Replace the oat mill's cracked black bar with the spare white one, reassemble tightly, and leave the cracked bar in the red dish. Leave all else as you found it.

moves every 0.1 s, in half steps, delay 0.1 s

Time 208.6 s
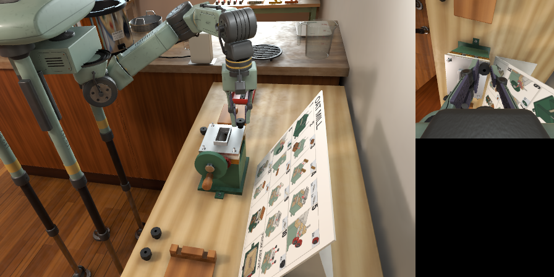C537 R514617429500600500600500494023e477574509

hold
hold
hold
R500500500500548500500
R500500500500596500500e513528501
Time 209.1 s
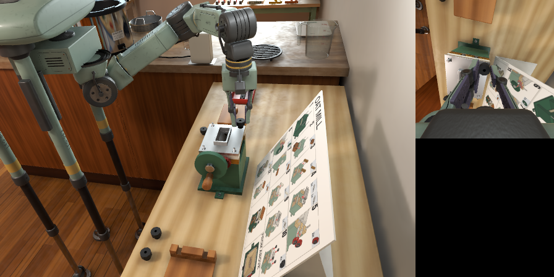C537 R514617429500600500598500481023e478576509

R500500500500614500500
R500500500500618500500e514530499
R499500502500618500500
R499500502500618500500e511526497
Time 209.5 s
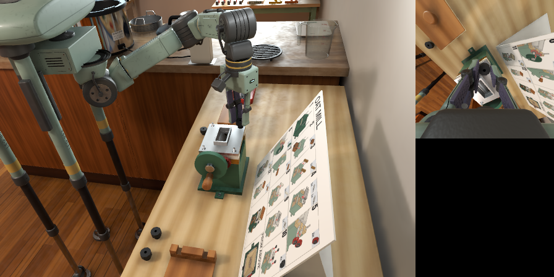C537 R514617428500600500558500419023e480581509

R499500502500616500500
R501500503500618500500e509522496
R501500503500616500500e500498500
R501500503500614500500e499496502
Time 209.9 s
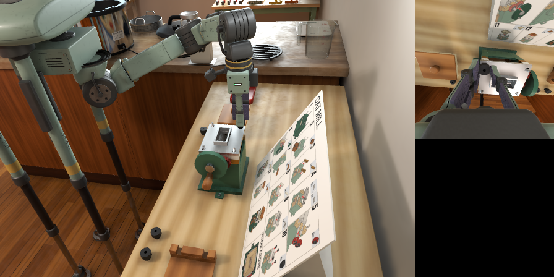C537 R514617428500600500474500403023e483586508

R501502503500614500500e503506499
R501502503500616500500e499496502
R502502501500616500500e500498500
R504502502500616500500e498498504
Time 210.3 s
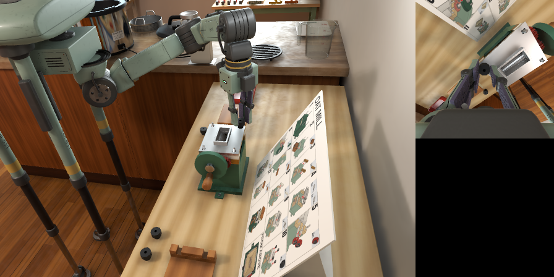C537 R513617428500600500406500466023e483586508

R504502502500616500500e497496501
R504502502500614500500
R504502502500616500500e500500500
R504502502500618500500e497492501
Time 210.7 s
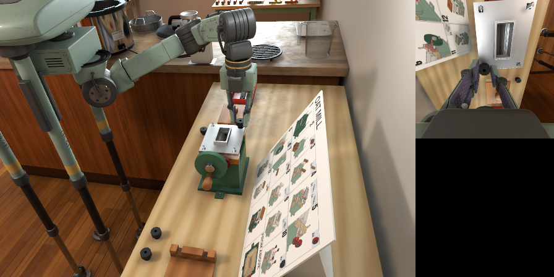C537 R513617429500600500408500540023e483586508

R502502501500618500500
R503502499500616500500e500498500
R503502499500618500500e496492503
R503502499500616500500e502508501
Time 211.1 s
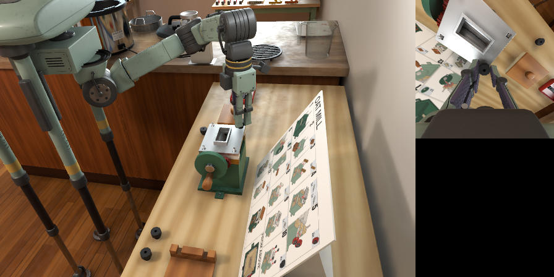C537 R513617429500600500473500596023e483586508

R503502499500616500500e498500504
R503502499498614499500e498496504
R503502499498616499500
R501502498500608500510e506520497
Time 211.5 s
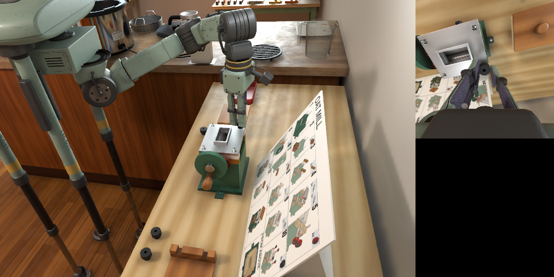C537 R514617429500600500555500584023e483586508

R500502500500570500508
hold
R500500500498504499500
hold
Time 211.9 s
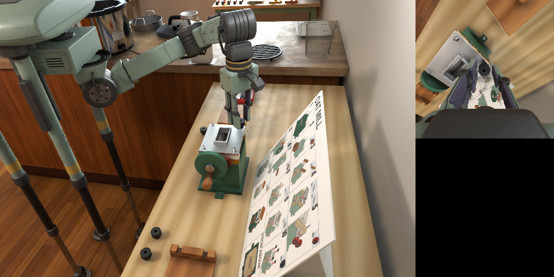C537 R514618429500600500584500554031e484588507

hold
R500500500500452500500
R500500500500404500500e494480503
R500498500500386500500e490472506
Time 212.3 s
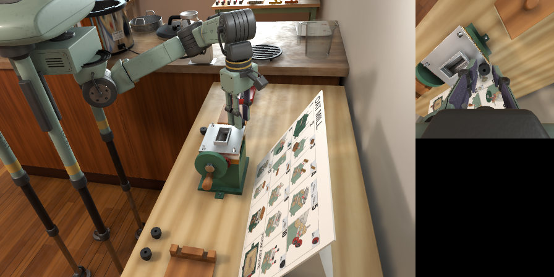C537 R514618429500600500569500572031e483588508

R500498500500382500500e488470505
R500500500499384502500
R500500500500384500500e486474504
R500500500500384500500e484468505
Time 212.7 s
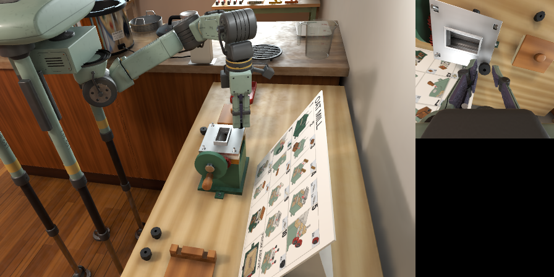C537 R514618429500600500489500599031e481583509

R498498499500384500500
R500498500500382500500e487474502
R502500501500384500500e495490502
R500500500500384500500
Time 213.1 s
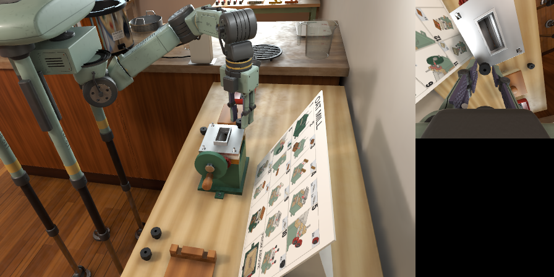C537 R514617429500600500411500546031e478576509

R500502500500386500500e504508502
R500500500500384500500
R500500500500384500500e502502501
R500500500500380500500
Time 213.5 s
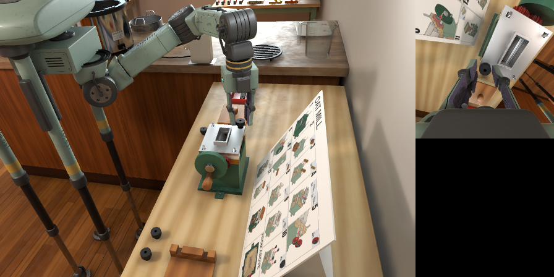C537 R514618429500600500404500473031e478577509

R500500500500384500500e502506501
R500500500500384500500
R500500500500386500500e500500500
R500500500500382500500e500498500
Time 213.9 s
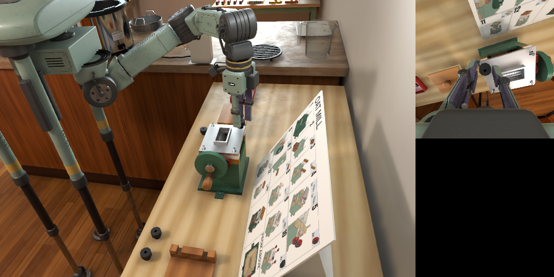C537 R514618429500600500458500409031e478577509

R500500500500382500500e503504499
R500500500500380500500e500502500
R500500500500382500500
R500500500500384500500e500500500
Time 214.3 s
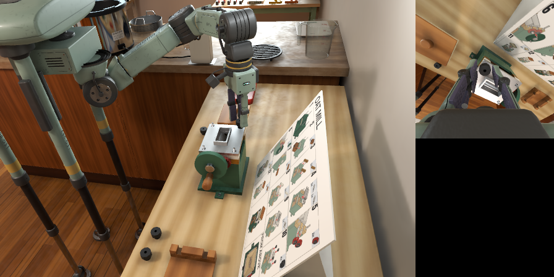C537 R514618429500600500544500410031e478577509

R500500500500386500500
R500502500500384500500e500500500
R500500500500390500483
R500498500500432500500
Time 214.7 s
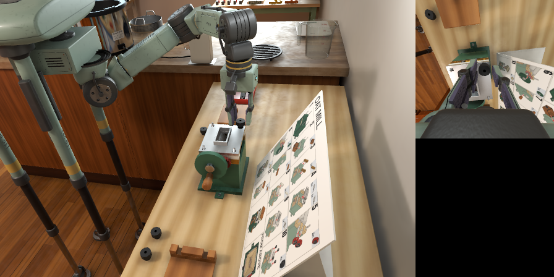C537 R514618429500600500599500483030e478576509

R500498500500474500500
R500500500
hold
hold
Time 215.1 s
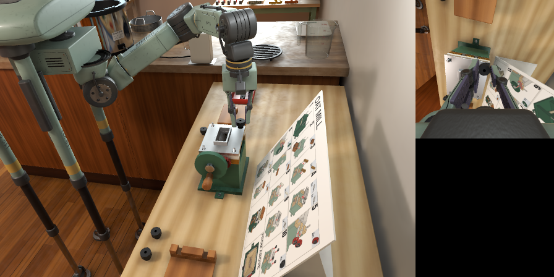C537 R514618429500600500600500495023e478575509

hold
hold
hold
hold
R500500500500548500500
